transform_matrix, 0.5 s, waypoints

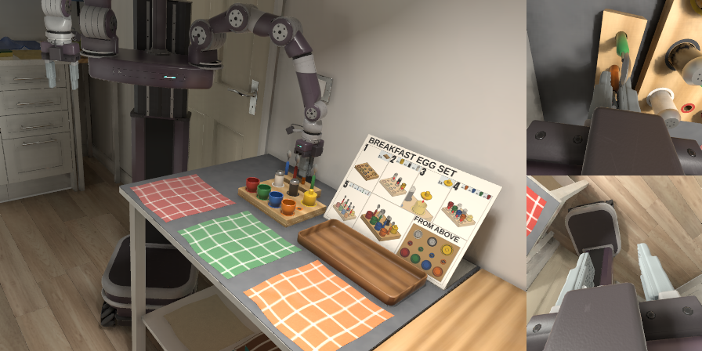R 327 -221 1116, 0 1 -100, 0 -100 -1, 55. L 296 567 874, -1 -1 -100, 61 -80 0, 11. Base. Camera 1655 275 1474, -90 10 -42, 6 99 11
right matrix: 1.000 0.003 -0.002 0.327 0.003 -1.000 0.006 -0.221 -0.002 -0.006 -1.000 1.116; gripper: 0.055
left matrix: 0.796 0.605 -0.007 0.296 0.605 -0.796 -0.007 0.567 -0.010 0.001 -1.000 0.874; gripper: 0.011
base: 0.000 0.000 0.000

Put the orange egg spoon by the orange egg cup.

right matrix: 1.000 0.003 -0.002 0.327 0.003 -1.000 0.007 -0.221 -0.002 -0.007 -1.000 1.116
left matrix: 0.796 0.605 -0.006 0.298 0.605 -0.796 -0.007 0.567 -0.009 0.002 -1.000 0.925; gripper: 0.000
